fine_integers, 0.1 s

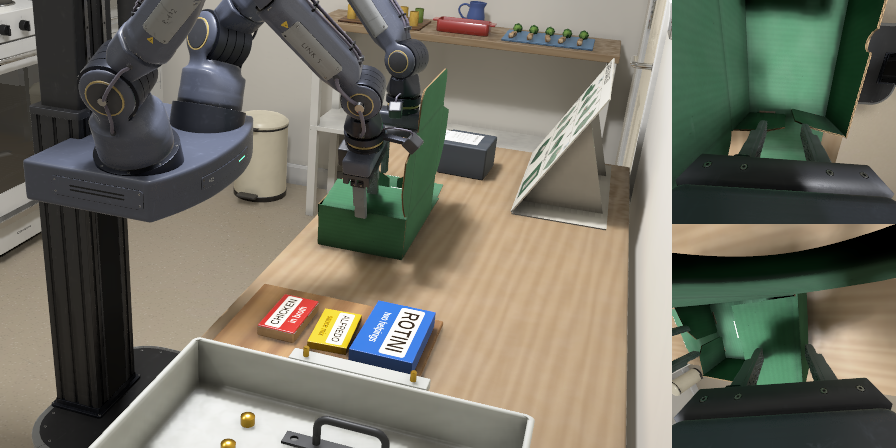R 487 -89 98, 0 32 -95, -2 -95 -32, 59. L 493 129 86, 2 0 -100, -100 3 -2, 48. Base. Camera 823 -1417 644, -26 88 -40, 95 31 6
48705,-8901,9807,-28180,304,-16,5944,49324,12896,8639,-21754,22516,-232,4779,0,0,0

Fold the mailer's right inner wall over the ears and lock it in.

48637,-8781,9326,-27931,285,-121,5444,49340,12887,8368,-21759,22555,-188,4790,-7,1,1
